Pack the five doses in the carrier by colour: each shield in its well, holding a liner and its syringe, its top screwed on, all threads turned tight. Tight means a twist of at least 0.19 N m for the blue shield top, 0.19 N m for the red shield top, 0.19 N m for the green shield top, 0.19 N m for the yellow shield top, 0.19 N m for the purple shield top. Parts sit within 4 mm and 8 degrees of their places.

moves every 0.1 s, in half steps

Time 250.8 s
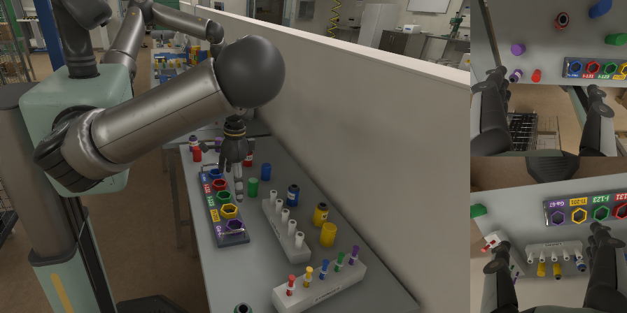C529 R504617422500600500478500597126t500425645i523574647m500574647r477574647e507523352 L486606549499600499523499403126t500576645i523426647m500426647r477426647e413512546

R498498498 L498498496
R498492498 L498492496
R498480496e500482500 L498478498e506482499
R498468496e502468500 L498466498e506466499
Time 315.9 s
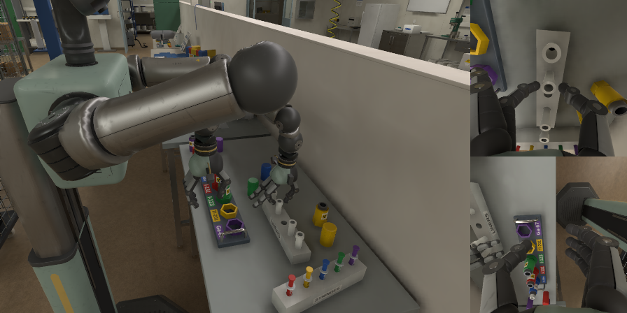C529 R485625413500600500404500471057t500462645i523536646m500537647r477536646e511524351 L543656448494600498597506525030t500526645i523402633m500478646r477402633e490553488

Lt500500501m500499501
Lt500496500m500503500
L498500500m500504500
Lt500495500m500505500
Lt500495500m500504500
Lt500499500m500501500
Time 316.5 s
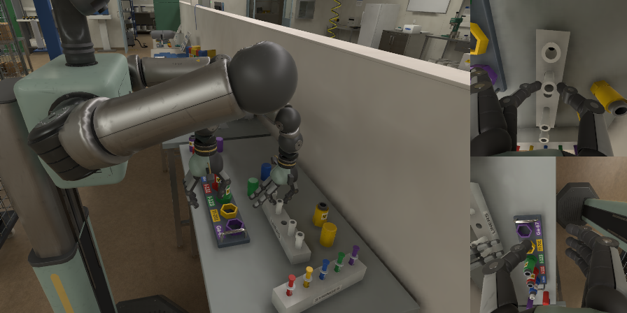C529 R485625413500600500404500471057t500462645i523536646m500537647r477536646e511524351 L543657448494600498597506525023t500522645i523402633m500481647r477402633e490553488

Lt500497499i500496497m500507498r500497497
Lt500493497i500499500m500513495r500499500
L496496500t500490496i500504503m500516493r500503502
L496484500i500507506m500515494r500505504
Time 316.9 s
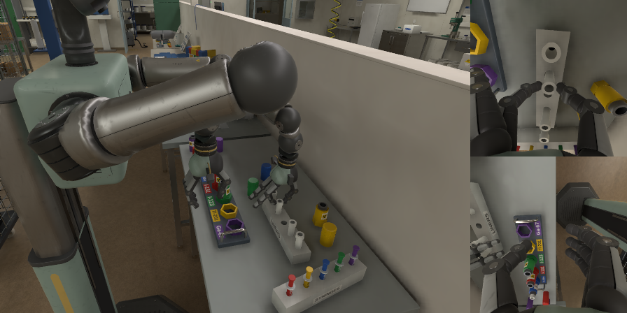C529 R485625413500600500404500471057t500462645i523536646m500537647r477536646e511524351 L543656448494600498597506524020t500521644i523402634m500483646r477403634e490553488

L498468500t500490497i500507505m500515495r500506505
L496448500i500504503r500507505
L494434502i500503502r500505503
L489428507i500504502r500503502
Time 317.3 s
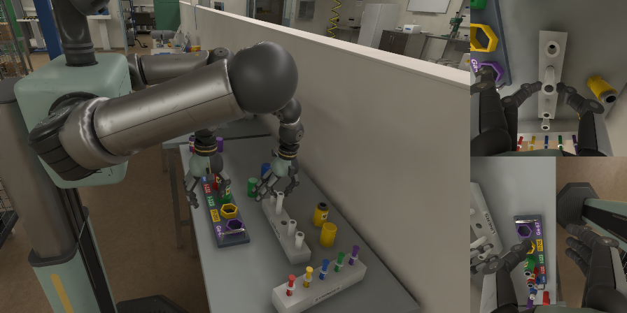C529 R485625413500600500404500471057t500462645i523536646m500537647r477536646e511524351 L543647448495600498597506524020t500521644i523409639m500483646r477411640e490546490

L481430514i500502501m500516494r500504502
L468434525i500503502r500505503e485450533
L453440538i500505503e474438550
L434452552i500504502r500504502e466444569
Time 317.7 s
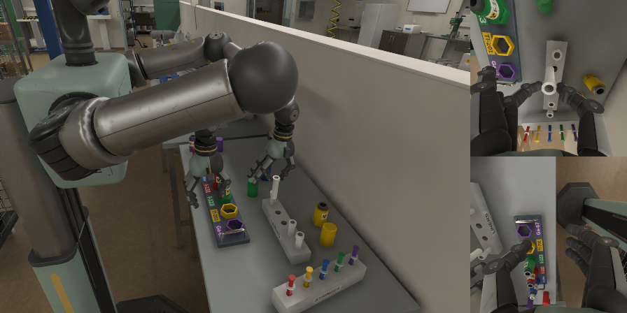C529 R485625413500600500404500471057t500462645i523536646m500537647r477536646e511524351 L538634451495600499597505524020t500521644i523413641m500483646r477415642e485535499

L419464563500500502500
L417472567i500502501
L417476567i500503501r500502501
L415476567
